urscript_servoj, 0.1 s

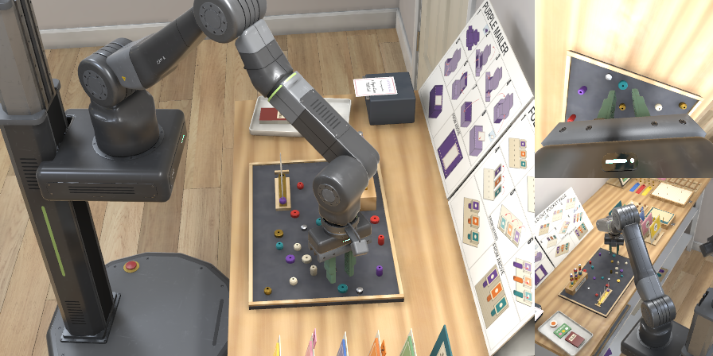R joints 31 61 63 0 56 28, 558 -380 55, 0 0 -100, -86 -51 0, 29. Torso joints 488. Camera 597 -1517 1244, -11 76 -64, 99 9 -6
servoj([0.5468, 1.0588, 1.1051, 0.0016, 0.9780, 0.4899])
rq_move(189)
set_torso([0.488])

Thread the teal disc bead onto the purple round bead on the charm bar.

servoj([0.5494, 1.0670, 1.0900, -0.0012, 0.9826, 0.4990])
